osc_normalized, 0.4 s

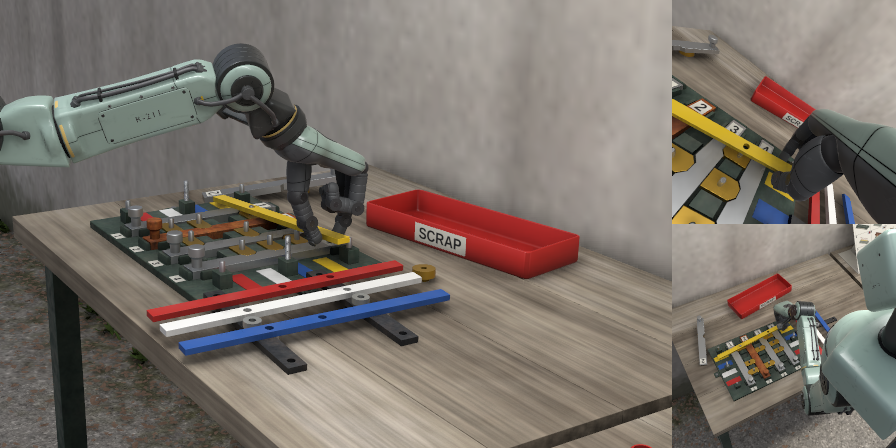R 624 -231 43, 5 -1 -100, 99 -13 5, 7, tips 19 38 148, 21 75 150, 8 52 82, -14 49 72. Base. Camera -262 -1365 501, 59 75 -30, 78 -62 1

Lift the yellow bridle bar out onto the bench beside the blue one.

[0.001, 0.000, 0.027, 0.000, 0.000, 0.000, 0.84, -0.004, -0.015, 0.001, 0.000, 0.011, -0.001, 0.000, 0.000, 0.000, 0.000, 0.000, 0.000, 0.000, 0.000, 0.000]
